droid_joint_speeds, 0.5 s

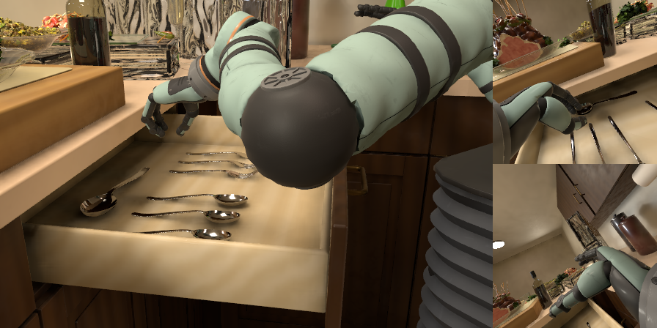R joints 20 12 -12 131 59 -40 63, 455 -27 305, 15 99 3, 92 -15 37, 81, tips 13 -10 103, 18 89 104, 3 90 105. L joints -12 70 18 134 53 -85 123, 433 444 159, 44 -15 -88, -58 -80 -15, 14, tips 13 -27 103, 18 -53 105, 3 -54 105. Torso joints 192. Camera -248 775 370, 77 -54 -34, -57 -82 0

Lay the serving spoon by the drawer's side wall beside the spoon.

[0.00, 0.00, 0.00, 0.00, 0.00, 0.00, 0.00, 0.00, 0.000, 0.000, 0.000, 0.000, 0.000, 0.000, 0.000, 0.000, 0.000, 0.88, -0.14, -1.07, -0.34, -0.43, -0.56, 0.00, 0.76, 0.000, 0.000, 0.000, 0.000, 0.000, 0.000, 0.000, 0.000, 0.000, 0.000]
